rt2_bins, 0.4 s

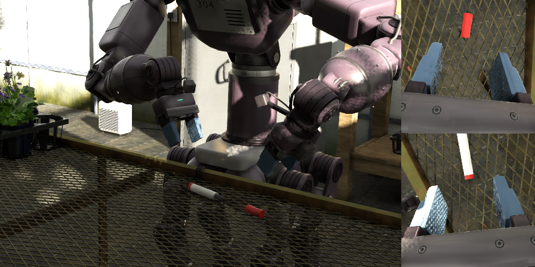R 616 163 748, 14 51 -85, 97 -25 1, 57. L 673 443 752, -12 -51 -85, -97 25 -1, 58. Camera 1857 1075 1157, -79 -55 -25, -58 82 2

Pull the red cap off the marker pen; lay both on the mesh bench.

1 128 128 128 128 128 128 99 128 128 128 128 128 128 98
